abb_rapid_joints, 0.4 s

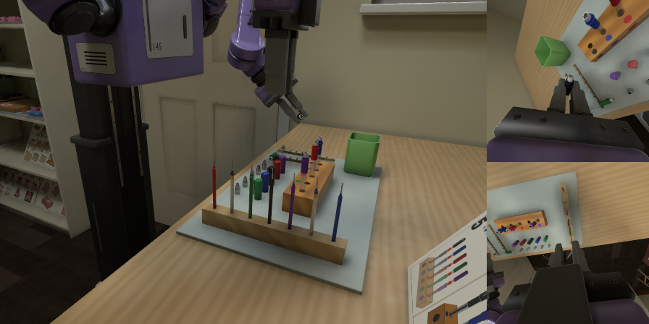R joints 130 53 55 103 -36 -101 74, 498 -262 272, 0 0 -100, -3 -100 0, 20. L joints 140 -11 40 120 66 63 44, 458 68 153, 61 29 -73, -62 -40 -68, 14. Torso joints 756. Base. Camera 630 -701 333, -36 86 -37, 92 39 2
T_ROB_R: MoveAbsJ [130.4,52.7,54.7,102.7,-36.4,-101.2,74.2], vmax, fine, tool0;
T_ROB_R: g_MoveTo 20.1;
T_ROB_L: MoveAbsJ [139.8,-10.7,40.3,120.5,66.2,63.3,43.8], vmax, fine, tool0;
T_ROB_L: g_MoveTo 13.9;
Set_torso [755.5];
Set_base [0.0,0.0,0.0];

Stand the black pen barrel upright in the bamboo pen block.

T_ROB_R: MoveAbsJ [130.3,52.5,54.7,102.5,-36.3,-101.2,74.2], vmax, fine, tool0;
T_ROB_L: MoveAbsJ [136.6,-10.2,37.7,127.7,29.3,72.9,90.5], vmax, fine, tool0;
T_ROB_L: g_MoveTo 0.0;
